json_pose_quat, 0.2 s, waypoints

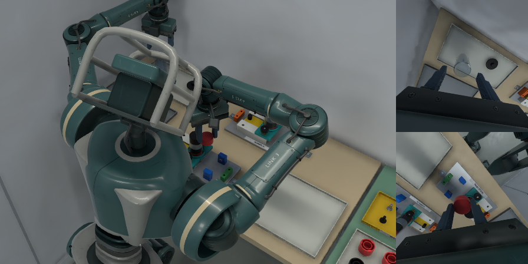R 317 61 160, 0 -1 -100, -93 37 0, 38. L 504 482 153, 0 2 -100, 43 -90 -2, 70. Base. Camera -390 -606 1192, 49 49 -72, 71 -70 1
{"right": {"position": [0.317, 0.061, 0.160], "rotation": [0.003, 0.560, -0.828, 0.003], "gripper": 0.038}, "left": {"position": [0.504, 0.482, 0.153], "rotation": [0.009, -0.976, -0.218, -0.001], "gripper": 0.070}, "base": [0.000, 0.000, 0.000]}

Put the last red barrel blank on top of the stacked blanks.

{"right": {"position": [0.319, 0.098, 0.168], "rotation": [-0.001, 0.564, -0.826, 0.000], "gripper": 0.029}, "left": {"position": [0.504, 0.481, 0.153], "rotation": [0.007, -0.977, -0.215, -0.001]}, "base": [0.000, 0.001, 0.000]}
